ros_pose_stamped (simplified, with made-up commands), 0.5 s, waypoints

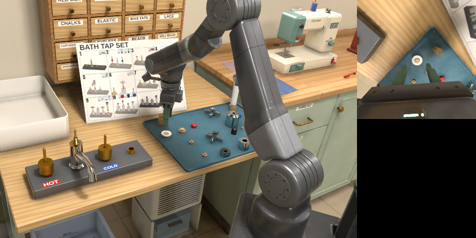R 486 -331 82, 0 0 -100, 15 -99 0, 51. Camera 159 769 760, 22 -83 -51, -95 -30 9
pose: {position: {x: 0.4856, y: -0.3306, z: 0.0825}, orientation: {x: -0.997, y: -0.073, z: 0.000, w: 0.002}}
gripper: {position: 0.0507}

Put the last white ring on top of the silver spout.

pose: {position: {x: 0.4841, y: -0.3321, z: 0.0802}, orientation: {x: -0.997, y: -0.076, z: -0.001, w: -0.001}}
